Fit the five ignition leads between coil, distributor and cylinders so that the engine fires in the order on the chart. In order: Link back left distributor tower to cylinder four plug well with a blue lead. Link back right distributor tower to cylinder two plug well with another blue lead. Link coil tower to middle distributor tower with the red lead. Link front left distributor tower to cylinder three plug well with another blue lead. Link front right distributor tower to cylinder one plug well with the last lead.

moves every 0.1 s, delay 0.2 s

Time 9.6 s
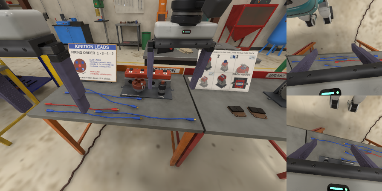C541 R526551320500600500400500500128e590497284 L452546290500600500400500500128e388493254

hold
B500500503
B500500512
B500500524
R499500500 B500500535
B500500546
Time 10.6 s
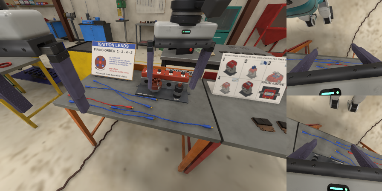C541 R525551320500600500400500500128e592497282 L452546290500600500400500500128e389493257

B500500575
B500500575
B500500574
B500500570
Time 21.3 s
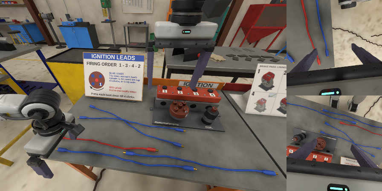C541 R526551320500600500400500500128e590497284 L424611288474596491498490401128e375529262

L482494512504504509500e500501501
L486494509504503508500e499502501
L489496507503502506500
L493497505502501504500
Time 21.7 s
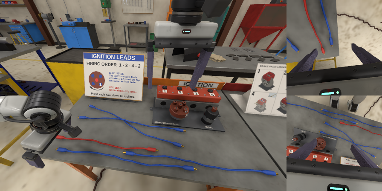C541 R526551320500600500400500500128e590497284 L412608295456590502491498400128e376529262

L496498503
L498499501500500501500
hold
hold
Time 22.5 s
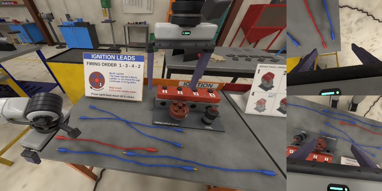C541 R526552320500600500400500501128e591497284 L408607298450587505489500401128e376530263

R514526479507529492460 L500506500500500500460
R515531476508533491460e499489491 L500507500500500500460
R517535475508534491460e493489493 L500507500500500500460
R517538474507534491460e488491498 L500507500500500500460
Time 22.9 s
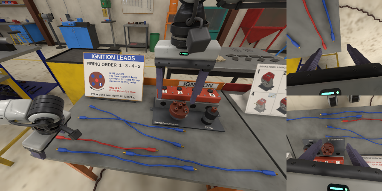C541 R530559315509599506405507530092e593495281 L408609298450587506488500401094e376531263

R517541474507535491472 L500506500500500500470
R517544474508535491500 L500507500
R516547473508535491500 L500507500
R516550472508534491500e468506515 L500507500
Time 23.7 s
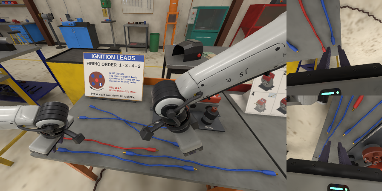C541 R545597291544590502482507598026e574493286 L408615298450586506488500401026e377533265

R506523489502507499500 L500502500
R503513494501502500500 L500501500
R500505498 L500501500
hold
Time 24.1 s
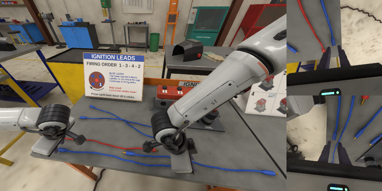C541 R550616282550586495511500599026e566501292 L408617298450587506488500401026e377534265

hold
hold
R500504500 L500504500
R500509501 L500509501501500500500
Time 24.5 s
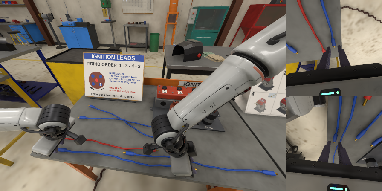C541 R550617282550587495511500599026e565502293 L408617298450587506488500401026e377534265

R500514501 L500514501
R499516501 L500516501500500499500
R499514500500501500500 L500515500
R500512500e502514506 L500512500
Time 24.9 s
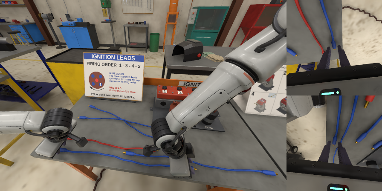C541 R550622282550587495511500599026e564505294 L408622298450587506488500401026e377535266

R500508500e506514505 L500508500
R500507500e506511504 L500504500
R500507500499500501474e504508503 L501503501500500500474
hold
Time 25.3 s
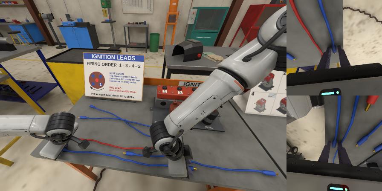C541 R550625282551586495512499599026e564509297 L408626298451587506488500401026e378537268

hold
hold
L500503502
hold
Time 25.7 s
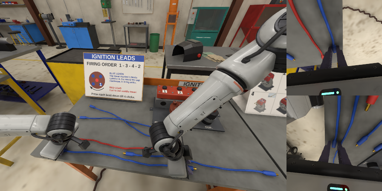C541 R550625283551586496512498599025e564510297 L408626298450586506488500401015e378537268

hold
hold
R502499500500500503500 L500498502500500497500
R502492500500500506500 L501493502500500493500
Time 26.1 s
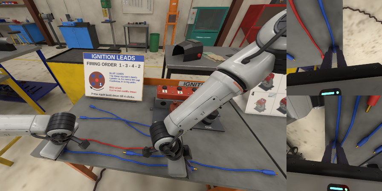C541 R549625282550586494512500599015e564511297 L408626298450587506489500401014e378537268

R502480500501500511500 L503482500499500488500
R502470500502501516500e563480478 L506473499498499484500
R504466502503502520500e582486466 L511469500498498481500
R506465504503503521500e583492454 L515467501498497479500
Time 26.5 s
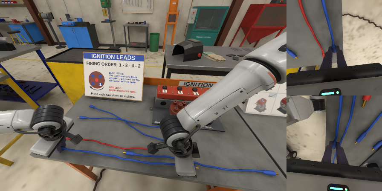C541 R550619282538592495512500599015e574506294 L409620298463593505489501401014e374536260

R508464506503504521500 L522467502498496479500
R511465509504506520500 L529468503498495479500
R516467513505508520500 L537470505499493478500
R520468519505509521500 L545471508500491477500
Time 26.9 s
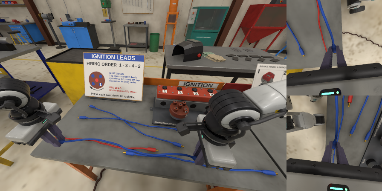C541 R553603284506600499517500598015e611502274 L418606299494600502494501400014e369534246

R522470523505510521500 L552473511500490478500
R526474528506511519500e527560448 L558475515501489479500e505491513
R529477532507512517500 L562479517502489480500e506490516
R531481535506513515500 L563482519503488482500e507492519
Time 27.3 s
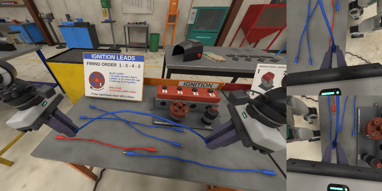C541 R560591292477597507529500596015e637521244 L435594302523597503507501400014e368533246

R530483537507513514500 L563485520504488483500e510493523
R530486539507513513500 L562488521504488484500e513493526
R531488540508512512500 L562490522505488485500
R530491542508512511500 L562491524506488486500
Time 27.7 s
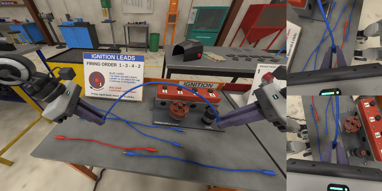C541 R573582307457587523547500589015e641539229 L463586311547588513525501403014e372529255

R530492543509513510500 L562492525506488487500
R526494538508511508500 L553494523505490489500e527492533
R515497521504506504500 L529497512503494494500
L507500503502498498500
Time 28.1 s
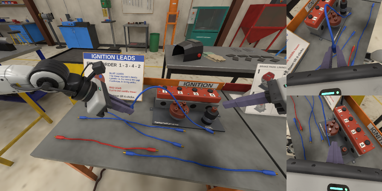C541 R588577327448573543564500577000e641542226 L493581323560574530544500410014e382525271

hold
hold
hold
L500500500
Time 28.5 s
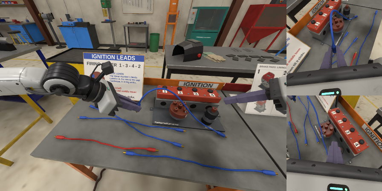C541 R590576331447571546566500575000e641541227 L497581325562571534547501412014e386524275

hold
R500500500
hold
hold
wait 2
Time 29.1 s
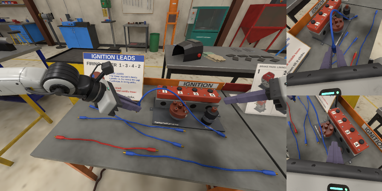C541 R590576331448571547566499575000e641542227 L497581324562571533547501412014e386524275

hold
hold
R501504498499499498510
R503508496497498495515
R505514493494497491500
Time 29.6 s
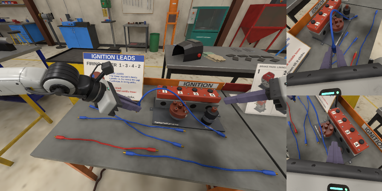C541 R590576331448571547566499575000e641541227 L497581324562571533547501412014e386524275

R507520490491496487522
R509525488489494484500
R511528486488493482504
R512530485488493481500
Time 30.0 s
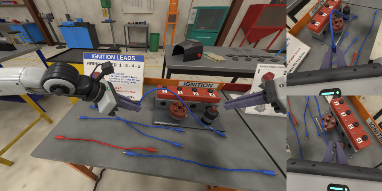C541 R592582327456581538562498578022e641538230 L497581324562571534547501412014e386524275

R511529486488494480500e495487525
R510529488488494481500e494490527
R509529491488494483500e492491530
R508529494489494484500
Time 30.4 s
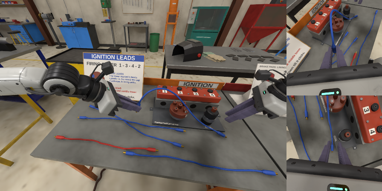C541 R597595321479596518553496585026e640532239 L497581324562571534547501412014e386524275

R507529496490495485500
R506526497492496486500
R504522498493496489500e490502524
R503515498495497492500
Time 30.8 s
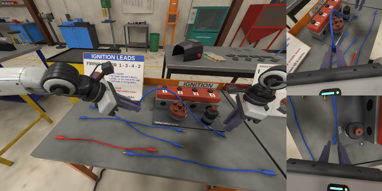C541 R601608318503600500544498590026e635528253 L497581324562571534547501412014e386524275

R502509499497498495500
R501504500
hold
hold
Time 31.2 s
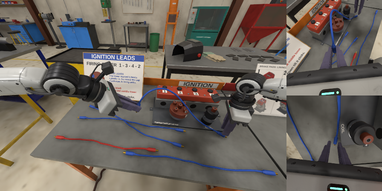C541 R602616318516598493540500592026e631528262 L497581324562571533547501412014e386524275

hold
hold
R500504501500500500497
R501508501500500499500
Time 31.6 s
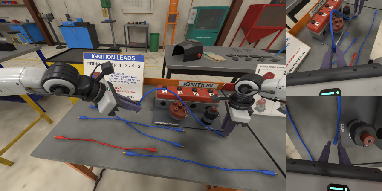C541 R602616318517598493540500592026e631529262 L497581324562571533547501412014e386524275

R501513501
R501515502
R501513501
R500511500
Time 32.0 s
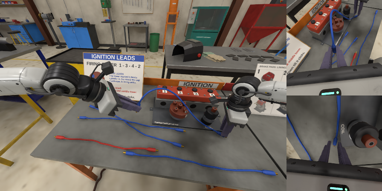C541 R603619318518598493540500592023e630529264 L497581324562571533547501412014e386524275

R500507500
R500504500
R500502500
hold
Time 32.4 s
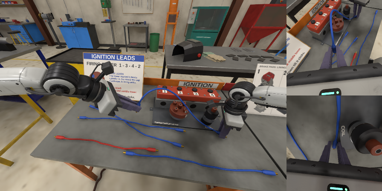C541 R603624318518598493540500592023e630531265 L497581324562571533547501412014e386524275

hold
R500502500499500500477
hold
R500502500500500500500
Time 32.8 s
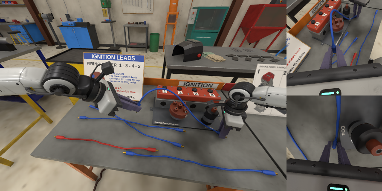C541 R603624318518598493540499592023e630531265 L497581325562571534547501412014e386524275

hold
hold
hold
hold
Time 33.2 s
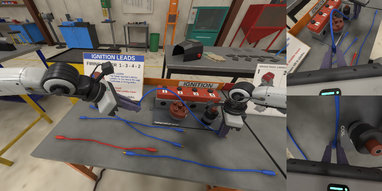C541 R603624319518598493540499592015e630531265 L497581324562571533547501412014e386524275

hold
hold
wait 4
R500496499501500503500 L501500500500500499500
R500489500502500506500
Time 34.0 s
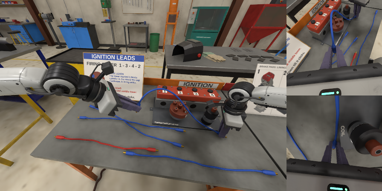C541 R603624319518598493540499592015e630531265 L497581324562571534547501412014e386524275

R499476502505501510500 L503498500501500498500
R499465503507503515500 L506498502502499496500
R500455507509505519500 L512498503503498495500
R502451513511507521500 L518498505503497495500
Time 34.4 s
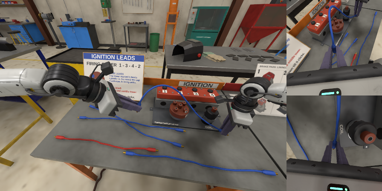C541 R603617319506600498541499591015e633531258 L498580325563569534547501412014e386524275

R504452521512509522500 L525498509502496495500
R506456528512512521500 L532498513502495495500
R509462538513515519500 L538498518503494496500e531508528
R511467547514517517500 L542498522503494496500e537508529
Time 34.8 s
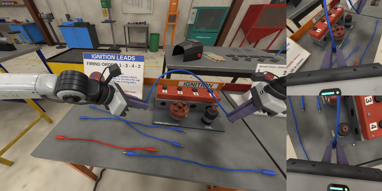C541 R604596326475595516552499585015e639533243 L507580328566563540552500414014e390526280

R511472553514517516500 L545498524503494495500e542512528
R511475555516515516500 L543499525503494495500e542514524
R509480547518511516500 L535499522504495495500
R506484536518508515500 L526499516504497496500
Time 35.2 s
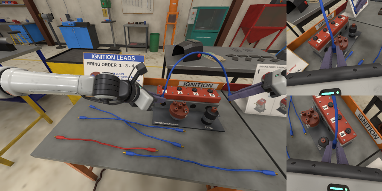C541 R608582347458580543572500570015e639533243 L526579338566558548559500419014e406530292

R501490525517505513500 L517500511503499496500
R496498516514502510500 L511504509502500497500
R491506514509501506500 L512509510502500498500
R488512516504500503500 L516513512
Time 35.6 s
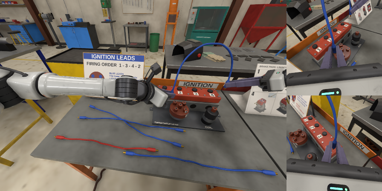C541 R610576362449556565578500562015e639536243 L537580344567551553562500421014e417536298

R486515517e494497518 L517514514
R487515516e495497518 L516514513
R491510512 L512510509500500499500
R494507507 L507506505
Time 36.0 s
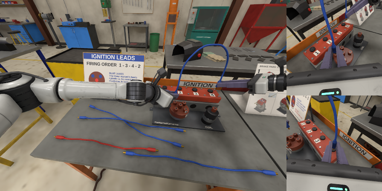C541 R605580369446550568578500562015e638537247 L544585350568550554562500421014e423541300

R497502504 L503503502
hold
hold
R500500499
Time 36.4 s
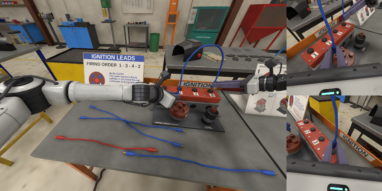C541 R602583372446550568578500562015e636537252 L547588352568549554562500421014e427544301

hold
R500501500
R500502500501500501500 L500502500
R500503500 L500504500501500500500
R501504499501500501500 L500506500e501504500
R501505499501500501500 L500507500e501503500
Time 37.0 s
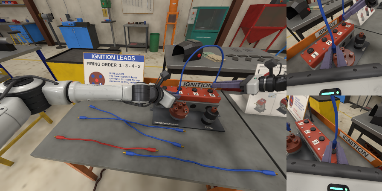C541 R602584372446550568578500562015e637537252 L547588352568549554562500421014e427545301

R501506500 L500507499e499507499
R500508501 L500509499e499508499
R499512500 L499511500e499508499
R500515499 L500513501e501509499
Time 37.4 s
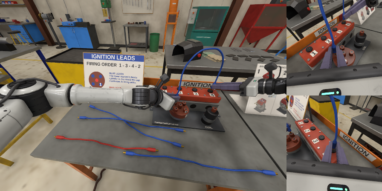C541 R603585371446548569578500562015e637538251 L547590352568549554562500421014e427547301

R500519499 L499518501e501509499
R500521500 L499518501e502510499
R500523500 L499520501498499501500e502509499
R500520500 L499519501
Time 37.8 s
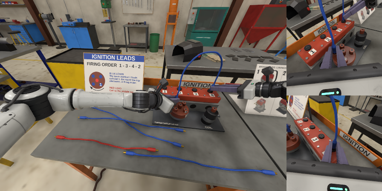C540 R603589372445546570579499562015e637540253 L547594352569547555562501421014e428551301

R500521499
hold
hold
R500511499 L499509501
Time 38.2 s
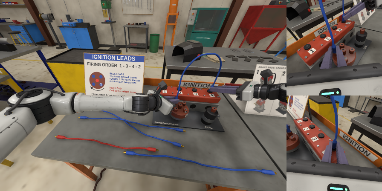C540 R603590373445545571579499562015e637541253 L547595353570545556562500422014e428554301

R500504499496499498511 L499502501497500503512
R500502499 L499501501
R500502499498500499500
L500499500
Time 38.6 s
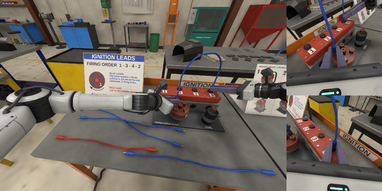C541 R603589372445546570578499562015e637540252 L547595352569547555562500421014e427552300

hold
hold
hold
hold
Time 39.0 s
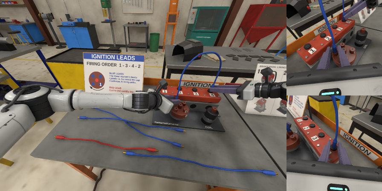C541 R603590371446548569578500562026e636540252 L546595352569548554562500422026e427551300

R503498497 L497498497
R506495492 L492495494
R510490485 L485490490500500501500
R511487479499499499500 L479487485e478485496
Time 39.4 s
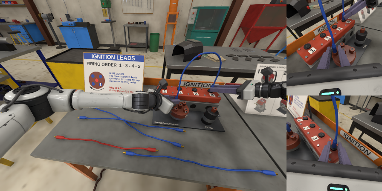C541 R603590371446548569578500562026e637540251 L546595351569548554562500422026e427551300

R506487471498499496500 L469487482499502504500
R497490464496498492500 L459490481497503509500
R483496458493496488500 L449495481495505514500
R472502454491494484500 L442501481494507518500e468448480
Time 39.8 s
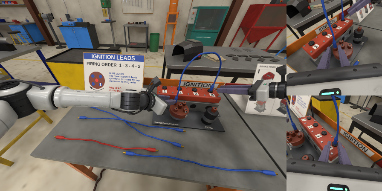C541 R607585362447550568578499562026e639539242 L536590345568551553561501421026e417544298

R466505451489494482500 L436505482494508521500e469450475
R463507449489494481500 L433507482493508522500e472460473
R463507449489493480500 L432507482492508523500
R464508449488493480500 L432506482492508523500
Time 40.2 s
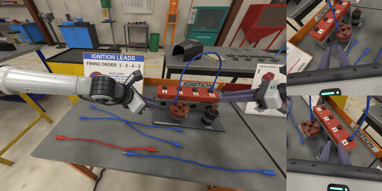C541 R598584344454566559573490568026e641540229 L515589338559567545554508416026e402524289

R464509452488493480500 L432507483492508523500
R465511458488494480500 L433509487493508523500
R469515470488494480500e491477551 L436512494493508523500e493494490
R473519484488493480500 L438517502492508523500e501494498
